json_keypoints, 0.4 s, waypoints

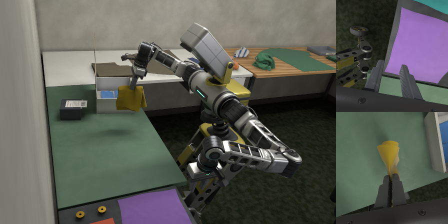R 388 -222 260, 26 -4 -97, -17 -99 0, 4. L 329 423 164, 0 -17 -99, 100 -1 0, 31. Base. Camera 790 1038 895, -38 -78 -50, -92 38 11
{"right": {"points": [357.6, -216.8, 375.5, 390.3, -210.0, 259.6, 386.4, -233.3, 259.6]}, "left": {"points": [329.6, 443.8, 282.3, 354.7, 423.0, 164.1, 304.1, 423.2, 164.1]}, "base": [0.0, 0.0, 0.000]}

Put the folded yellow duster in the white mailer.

{"right": {"points": [371.0, -365.9, 378.0, 403.5, -361.3, 262.2, 400.2, -381.0, 262.2]}}
